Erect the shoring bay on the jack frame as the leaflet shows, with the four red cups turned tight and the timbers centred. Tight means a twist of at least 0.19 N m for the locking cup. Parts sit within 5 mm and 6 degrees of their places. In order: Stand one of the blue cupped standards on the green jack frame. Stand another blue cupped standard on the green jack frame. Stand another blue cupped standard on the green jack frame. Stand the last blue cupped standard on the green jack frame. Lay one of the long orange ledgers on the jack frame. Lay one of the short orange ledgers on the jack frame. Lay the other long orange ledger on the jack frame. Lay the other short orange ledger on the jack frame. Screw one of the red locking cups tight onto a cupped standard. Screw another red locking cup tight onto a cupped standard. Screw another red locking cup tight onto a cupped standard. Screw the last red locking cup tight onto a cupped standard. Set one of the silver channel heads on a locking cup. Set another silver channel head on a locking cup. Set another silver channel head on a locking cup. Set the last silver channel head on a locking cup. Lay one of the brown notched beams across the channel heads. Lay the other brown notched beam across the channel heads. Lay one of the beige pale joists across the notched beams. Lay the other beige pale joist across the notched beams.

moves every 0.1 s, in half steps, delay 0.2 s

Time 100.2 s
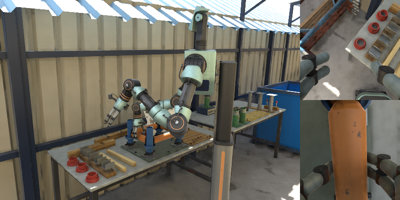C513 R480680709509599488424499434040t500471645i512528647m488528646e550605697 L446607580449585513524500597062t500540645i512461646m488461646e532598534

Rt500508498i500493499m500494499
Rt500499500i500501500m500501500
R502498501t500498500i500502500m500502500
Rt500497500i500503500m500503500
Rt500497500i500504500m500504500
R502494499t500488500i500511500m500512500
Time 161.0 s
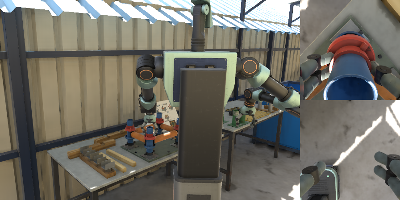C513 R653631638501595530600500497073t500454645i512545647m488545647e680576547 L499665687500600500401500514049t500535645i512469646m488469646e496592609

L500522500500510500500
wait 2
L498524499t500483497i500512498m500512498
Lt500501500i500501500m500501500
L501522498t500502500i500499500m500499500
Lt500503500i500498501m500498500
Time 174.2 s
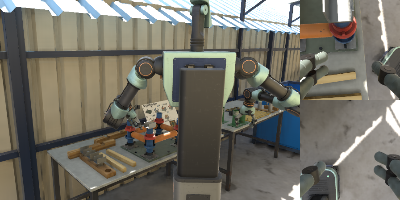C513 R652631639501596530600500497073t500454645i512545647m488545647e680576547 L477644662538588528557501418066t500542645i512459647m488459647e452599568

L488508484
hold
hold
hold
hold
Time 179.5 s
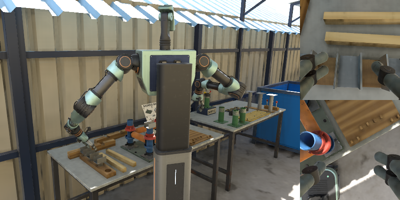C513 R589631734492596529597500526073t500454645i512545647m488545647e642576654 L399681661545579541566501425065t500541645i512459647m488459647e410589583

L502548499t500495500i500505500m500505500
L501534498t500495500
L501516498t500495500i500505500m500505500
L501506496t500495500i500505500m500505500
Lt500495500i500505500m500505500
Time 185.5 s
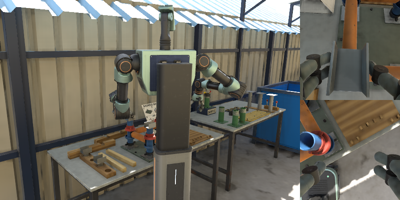C513 R589631734492596529597500526073t500454645i512545647m488545647e642576654 L460646731545581539566500425047t500532645i512467647m488467647e455609632

Lt500503500
Lt500503500i500499500m500499500
hold
L499486496t500506500i500496500m500496500
L499464496
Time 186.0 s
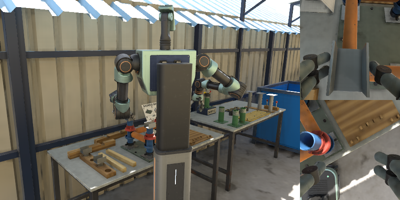C513 R589631734492596529597500526073t500454645i512545647m488545647e642576654 L460646731544581539566500425056t500536645i512463647m488463647e455609632

L490448491t500505500
L474446482497500503500
L449464465494500507500
L422488445491500510500
L404516434489500511500
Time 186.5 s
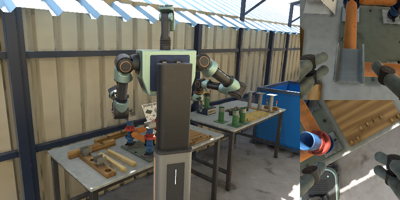C513 R590631734492596529597500526073t500454645i512545647m488545647e642576654 L457636729543582538566500425065t500542645i512460647m488459647e453608632

L395532429488500513500
L398540432488500513500
L400544433488500513500
L404548436488500513500
L402550434488500513500
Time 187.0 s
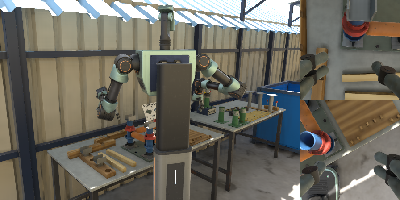C513 R589631734492596529596500526073t500454645i512545647m488545647e642576654 L431643712533590529566500425065t500542645i512460647m488459647e432606620

L404552436488500513500
L404552436488500513500
L404554436490500514500
L406558437490500514500
L413562441490500512500
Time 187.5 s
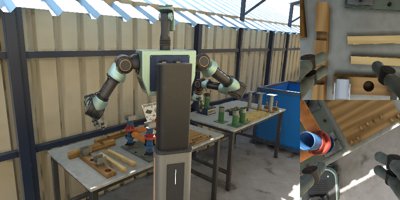C513 R589631734492596529597500526073t500454645i512545647m488545647e642576654 L404657694522596518566499425065t500542645i512460647m488459647e418599609

R501498498 L417570442490500512500
L438566456491500510500
L464556473494500507500
L486538490
hold
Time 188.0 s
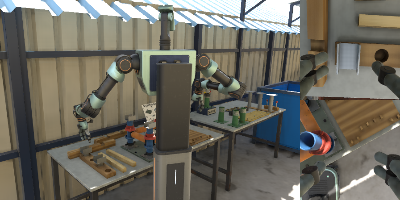C513 R589631734492596529597500526073t500454645i512545647m488545647e642576654 L383675680513599510566499425065t500542645i512459647m488459647e413596607

hold
hold
hold
L501512498
L500528500499500502500
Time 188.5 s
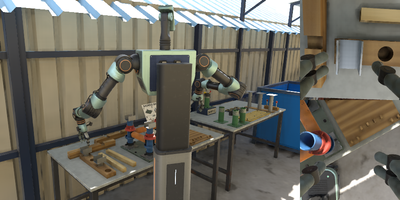C513 R589631734492596529597500526073t500454645i512545647m488545647e642576654 L382679680512599510566499425065t500542645i512459647m488459647e414597609

L502544501
L502552501t500496500i500504500m500504500
L502548499502500501500t500495500i500505500m500505500
L501534498t500495500
L501518496t500495500i500505500m500505500
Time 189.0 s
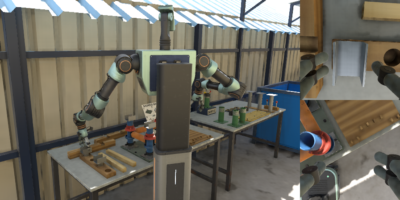C513 R589631734492596529597500526073t500454645i512545647m488545647e642576654 L382689680511599509566500425063t500541645i512461647m488461647e417599614

Lt500495500i500505500m500505500
Lt500495500i500505500m500505500
Lt500495500i500505500m500505500
Lt500495500i500499500m500500499
Lt500495499i500504499m500505499
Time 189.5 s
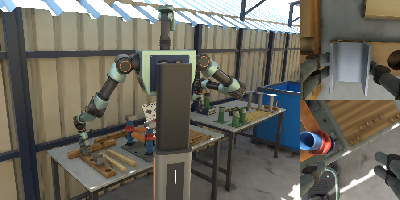C513 R589631734492596529597500526073t500454645i512545647m488545647e642576654 L382693680511599510566500425049t500533645i512467647m488467647e418599617

L501496498t500483496i500514497m500514497
L501480498t500474491i500524494m500524494
L500460500t500471489i500525493m500525493
L501436504t500469488i500525493m500525493
L505420512500498500500
L513410535500494500500
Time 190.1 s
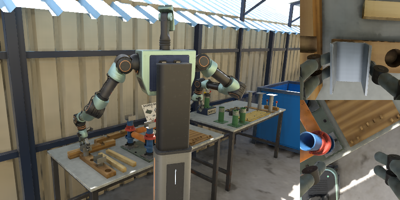C513 R589631734492596529597500526073t500454645i512545647m488545647e642576654 L382688680511599510566500425045t500531645i512469646m488469647e417599614

L521408558500492500500
L528404580500490500500
L533406590500488500500
L538404596500488500500
L537408593500488500500
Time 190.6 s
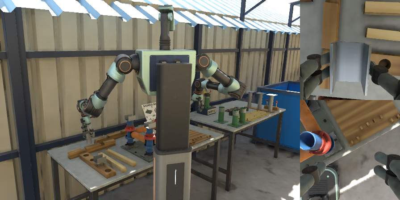C513 R589631734492596529597500526073t500454645i512545647m488545647e642576654 L387665694510599510571500429045t500531645i512469646m488469647e415597615

L536408595502486501500
L536410595500486500500
L536412595500488500500
L537412597502488501500
L534418588502488501500
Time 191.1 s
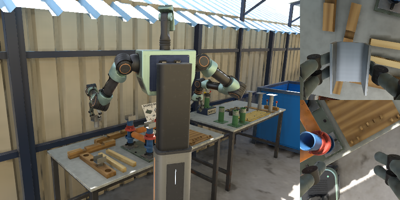C513 R589631734492596529597500526073t500454645i512545647m488545647e642576654 L396641720508599511579500439045t500531645i512469646m488469647e421595638

L530428573500490500500
L521446551500492500500
L515462535502494501500
L506480514
L501490502
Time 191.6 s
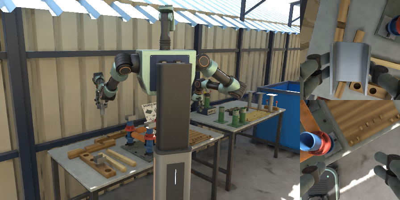C513 R589631735492596528597500526073t500454645i512545647m488545647e642576654 L404624741507599512584501446045t500531645i512469646m488469647e428584660

hold
hold
hold
B500494496
B501483490
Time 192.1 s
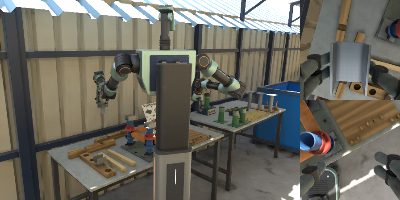C513 R589631734492596529596500526073t500454645i512545647m488545647e642576654 L404623742507599513585501447045t500531645i512469646m488469647e429582662

B501470484
B502460477
B502451471
B501443467
B501437465
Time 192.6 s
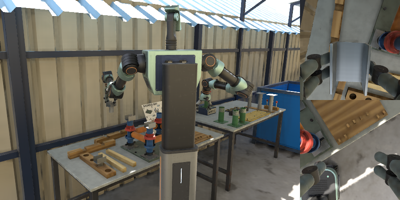C513 R609631734494596529598499521073t500454645i512545647m488545647e655576652 L425623753508599513581501442045t500531645i512469646m488469647e443583670

L500492494 B501435463
B501435462
B501438464
B502442466
B501450470
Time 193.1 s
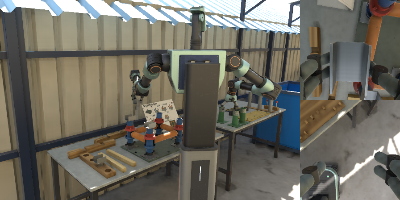C513 R660631730498596529600500507073t500454645i512545647m488545647e692576642 L480622773509599511573501431045t500531645i512469646m488469647e484583688

B501457474
B501467481
B501479488
B500491494
hold
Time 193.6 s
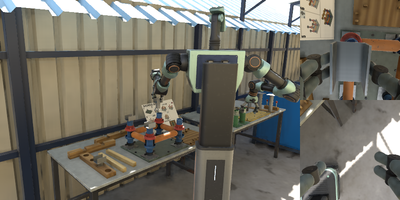C513 R694632723500596530600500498073t500454645i512545647m488545647e720576631 L519622783510599510566501425045t500531645i512469646m488469647e517582699

hold
hold
L505494497
hold
hold
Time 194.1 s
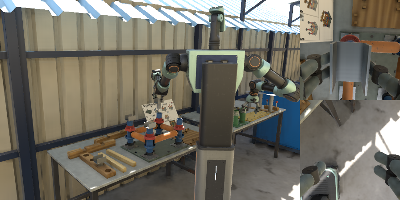C513 R694631722501596530600500497073t500454645i512545647m488545647e722576630 L519623783511599510566501425045t500531645i512469646m488469647e520582700

hold
hold
hold
L496512501
L495530503498498499500
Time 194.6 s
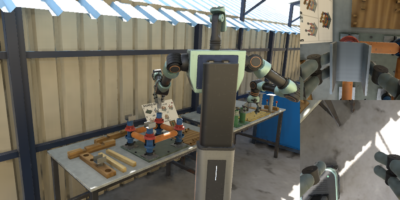C513 R695631722501596530600500497073t500454645i512545647m488545647e722576630 L520622783510599510566501424045t500531645i512469646m488469647e521583700

L498538501
L498534499
L499520498
hold
L499494496
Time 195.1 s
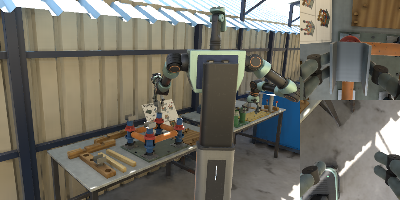C513 R695631722501596529600500497073t500454645i512545647m488545647e722576630 L520631784511599509566500425045t500531645i512469646m488469647e521582700

hold
hold
L499500498
L499506498
L501510496
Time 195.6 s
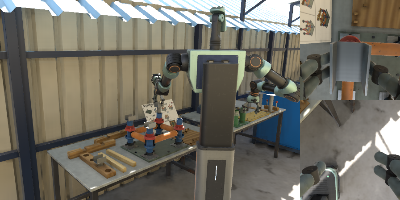C513 R695631722501596530600500497073t500454645i512545647m488545647e722576630 L520632784511599509566500425045t500531645i512469646m488469647e521583700

L501510496
L499512496
L499512498
L499508496
hold
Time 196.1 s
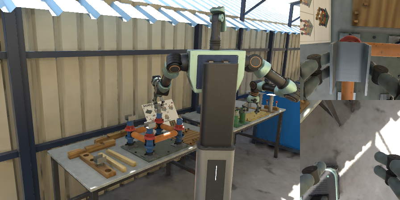C513 R695631722501596530600500497073t500454645i512545647m488545647e722576630 L520636784511599509566500425045t500531645i512469646m488469647e521583699

hold
hold
L499510498
L501524498
L501532498
L501534498501502502500t500477492i500519495m500519495
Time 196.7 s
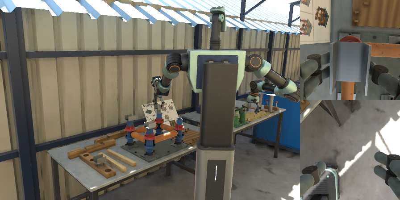C513 R695631722501596530600500497073t500454645i512545647m488545647e722576630 L520638784511599509566500425045t500531645i512469646m488469647e522584699

L499526496t500492498i500507499m500507499
L499514496500500500500t500501500i500499500m500499500
L499504498t500502500i500498500m500498500
Lt500502500i500496500m500496500
Lt500503500i500496500m500496500
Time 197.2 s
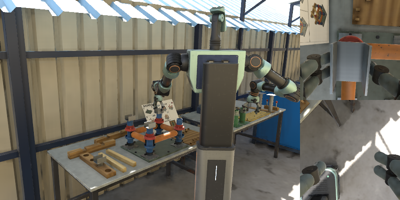C513 R695631722501596530600500497073t500454645i512545647m488545647e722576630 L520646784510599509566501425047t500533645i512468647m488468647e523584699

Lt500503500
Lt500503500
hold
L499484496t500506500i500495500m500495500
L499460496
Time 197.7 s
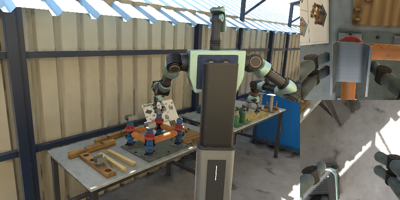C513 R695631722501596530600500497073t500454645i512545647m488545647e722576630 L520647784510599509566501425055t500536645i512464647m488464647e523583699

L491448487500506500500i500496500m500496500
L477452471502516499500
L455464446503532497500
L432480417504550493500
L421496397503562490500
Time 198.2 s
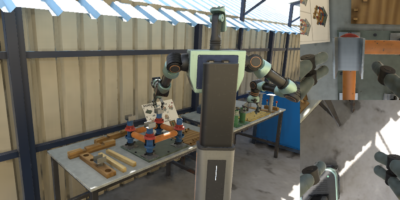C513 R695631722501596529600500497073t500454645i512545647m488545647e722576630 L518638782510599510562501421065t500542645i512459647m488459647e520586697

L418510390503568490500
L419518388501572490500
L420522391499570487500
L420524391497570487500
L421524389497572489500
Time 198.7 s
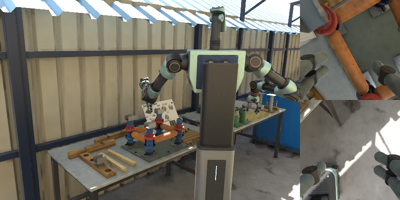C513 R695631722501596530600500497073t500454645i512545647m488545647e722576630 L499637756521598504510502401066t500542645i512459647m488459647e496592675

L423524389496570491500
L425526390494570490500
L425528390492570490500
L424528392492570492500
L425528394491568493500
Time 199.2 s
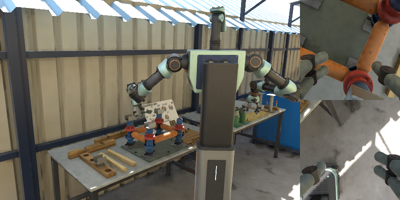C513 R695631722501596530600500497073t500454645i512545647m488545647e722576630 L478644726527595485448501415066t500542645i512459647m488459647e478584657

L424532394490568493500
L425532396489566495500
L423532396488568497500
L423532396488568499500
L424534394488568499500
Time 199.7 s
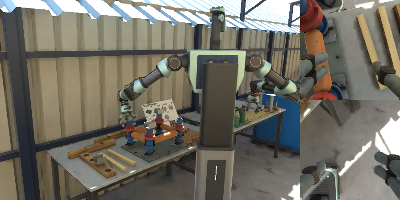C513 R695631722501596530600500497073t500454645i512545647m488545647e722576630 L457653697517591462408501462066t500542645i512459647m488459647e471578647

L424536394487568501500
L423536396489568503500
L425536396488568505500
L427538397490568506500
L429544397490566506500
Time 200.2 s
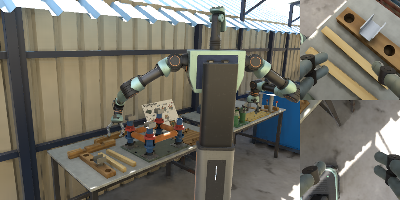C513 R695631722501596530600500497073t500454645i512545647m488545647e722576630 L435663669489586450403501523066t500542645i512459647m488459647e467573634

L433548405492560506500
L449550428494546507500
L471544457496528505500
L488532482499512502500
L497514495
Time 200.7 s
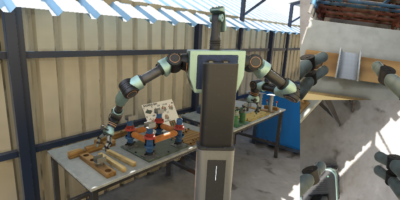C513 R695631722501596530600500497073t500454645i512545647m488545647e722577630 L416675644458580457430501572066t500542645i512459647m488459647e467570621

L502502499
hold
hold
hold
hold
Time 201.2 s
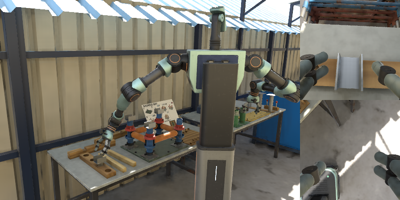C513 R695631722501596530600500497073t500454645i512545647m488545647e722577630 L415679642455580460434501575066t500542645i512459647m488459647e470574620

L502500501
hold
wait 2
L502512499
L502528501
L502544501502500501500
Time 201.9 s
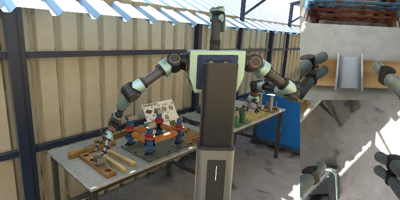C513 R695631722501596530600500497073t500454645i512545647m488545647e722577630 L415679642455580460434501575066t500542645i512459647m488459647e470575620

L502552501t500496500i500504500m500504500
L502548499t500495500i500505500m500505500
L502534501t500495500
L500516500t500495500i500505500m500505500
L501504498t500495500i500505500m500505500
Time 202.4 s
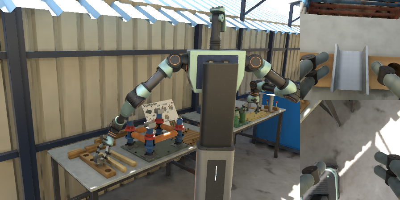C513 R695631722501596530600500497073t500454645i512545647m488545647e722577630 L415691642455580460434500575061t500540645i512461647m488461647e478586625

Lt500495500i500505500m500505500
Lt500495500i500505500m500505500
Lt500501500i500505500m500505500
Lt500499500i500501500m500501500
Lt500488497i500508498m500509498
Lt500475493i500516496m500516496
L500496500t500468489i500523493m500523493
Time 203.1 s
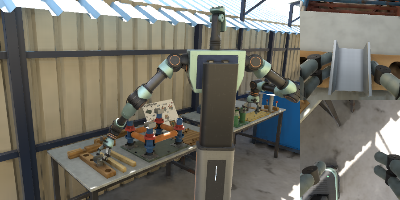C513 R695631722501596530600500497073t500454645i512545647m488545647e722577630 L416693642455580460434500575048t500534645i512469647m488469647e480588627

L500482500m500523493
L501464498t500470489i500524493m500525493
L500442500499498502500
L509430505500494500500
L527428522500480500500
L547430540501464498500
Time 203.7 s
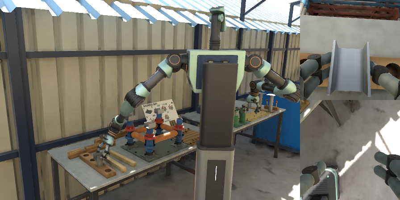C513 R694631722501596530600500497073t500454645i512545647m488545647e722577630 L415687643455579460434500575045t500532645i512469646m488469647e476583622

L566430560502446499500
L580426572501434498500
L588426580501430498500
L592428581502428499500
L591430577502426499500
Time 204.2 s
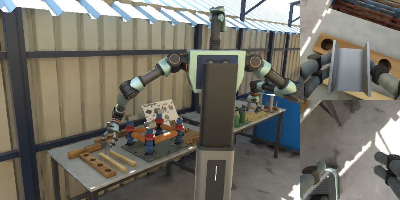C513 R695631722501596530600500497073t500454645i512545647m488545647e722577630 L429669654473580447411500546045t500532645i512469646m488469647e467572627

L591430577502424499500
L590432579502426499500
L590434579502428499500
L592436579502428499500
L594438582501428498500
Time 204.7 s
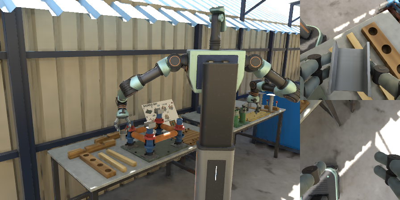C513 R695631722501596530600500497073t500454645i512545647m488545647e722576630 L454651675511582443402500481045t500532645i512469646m488469647e466571638

L594444582501432498500
L600448582501432498500
L608458575501432498500
L612466566501434498500
L618472562501436496500
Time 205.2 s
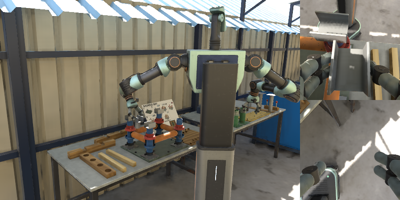C513 R695631722501596530600500497073t500454645i512545647m488545647e722576630 L479637697542582461432500426045t500532645i512469646m488469647e465570643

L620476560501436496500
L624478561501434496500
L623480559501434496500
L627480560501434496500
L625482557502436499500
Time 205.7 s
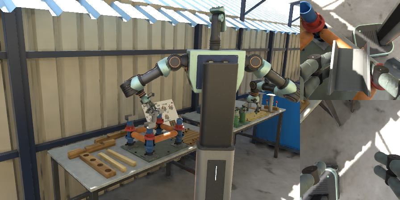C513 R695631722501596530600500497073t500454645i512545647m488545647e722576630 L511631715557582491485500401045t500532645i512469646m488469647e467574641

L616482553502442499500
L606484550503446497500
L594490545503452497500
L587496539501456498500
L571500530501464498500
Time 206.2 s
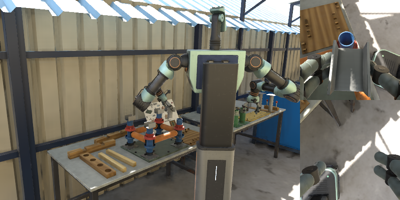C513 R695631722501596530600500497073t500454645i512545647m488545647e722576630 L542628730554581523539500408045t500531645i512469646m488469647e490598642

L556504524501470498500
L532512513502482501500
L515520504502492501500
L502516499500498500500
hold
